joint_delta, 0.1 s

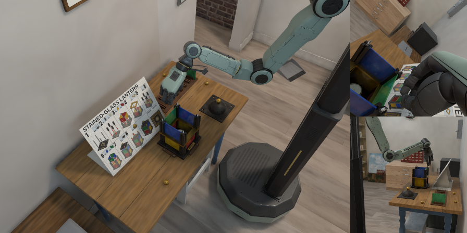R joints -29 16 98 32 -84 -57, 512 377 244, 14 10 -98, 2 99 10, 0, tips 21 52 145, 29 67 148, 8 67 147, -13 49 75. Torso joints 822. Base. Camera -16 1113 1285, 34 -51 -79, -82 -57 1

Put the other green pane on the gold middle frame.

R558513462523487442512t499488503i501505502m500506503r500499505 B500500500
